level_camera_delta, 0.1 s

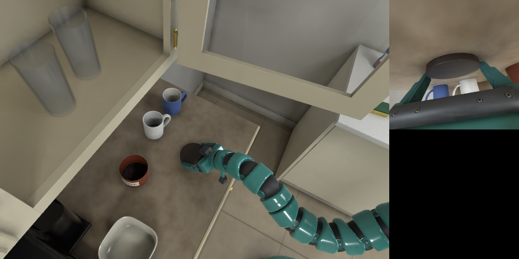R 84 914 452, -52 72 46, -66 0 -75, 107. Camera 1822, 8 85 53, 100 -9 0

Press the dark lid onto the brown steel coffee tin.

R494489497500499500492
